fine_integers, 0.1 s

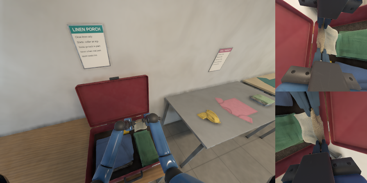R 624 -66 191, 54 18 -82, 79 25 57, 8. L 592 33 188, 59 -39 -71, -80 -18 -57, 8. Base. Head 0 38. Camera 115 0 916, 79 0 -61, 0 -100 0
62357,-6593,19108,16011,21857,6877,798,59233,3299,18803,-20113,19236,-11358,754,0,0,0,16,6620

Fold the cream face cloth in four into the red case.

62475,-6497,19045,15993,21843,6876,492,59392,3328,18723,-20119,19252,-11358,446,0,8,-1,-7,6622
